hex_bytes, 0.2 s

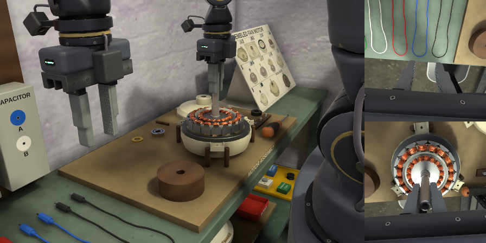R 77 220 788, -1 100 0, 56 1 83, 16. L -122 175 417, 0 100 0, 56 0 83, 34. Base. Camera 405, -1 37 93, 100 3 0

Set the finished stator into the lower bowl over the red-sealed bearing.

7FB7FA861800800800FFF7FB7FE7FE800800800B1D800800800
